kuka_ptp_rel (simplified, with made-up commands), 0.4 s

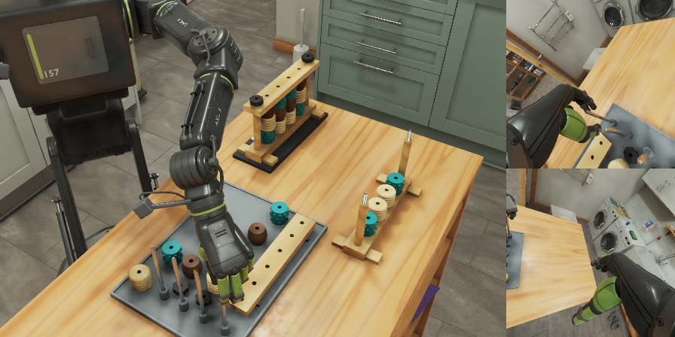R joints 91 33 -55 87 -121 100 -138, 580 -181 341, 0 0 -100, 100 0 0, 96, tips 15 -12 123, 21 106 124, 4 106 125, -13 107 122, -28 104 102. L joints 98 14 -114 46 83 -52 51, 723 160 142, 0 0 -100, -98 -17 0, 28, tips 15 -25 125, 24 -68 125, 6 -68 126, -10 -40 66, -22 -39 60. Torso joints 454. Base. Camera 1302 27 938, -71 24 -66, 34 94 -2

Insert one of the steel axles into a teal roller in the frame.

L: PTP_REL {A1 0.08, A2 -0.14, A3 -0.06, A4 -0.13, A5 -0.06, A6 -0.34, A7 0.45}
L: GRIP(13.5)
L: SET_thumb({thumb_x 0.0, thumb_y -7.0, thumb_z -1.0})
L: SET_index({index_x 0.0, index_y 8.5, index_z -0.4})
L: SET_middle({middle_x 0.0, middle_y 8.7, middle_z -0.8})
